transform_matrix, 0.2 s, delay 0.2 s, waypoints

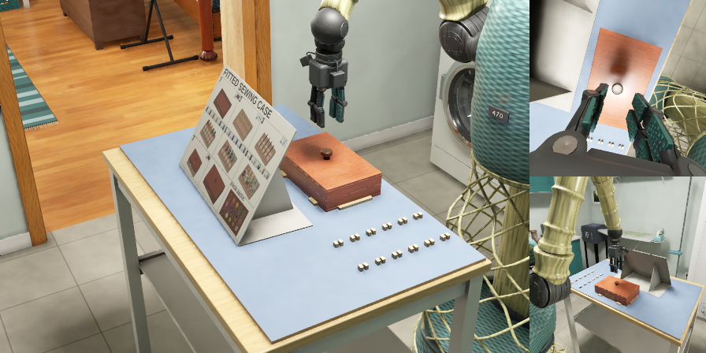R 531 -259 198, -1 -2 -100, -99 14 0, 42. Base. Camera 1631 1028 1032, -49 -70 -51, -81 59 -3
matrix: -0.137 -0.991 -0.005 0.531 -0.990 0.137 -0.019 -0.259 0.020 0.003 -1.000 0.198; gripper: 0.042
base: 0.000 0.000 0.000

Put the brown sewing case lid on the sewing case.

done
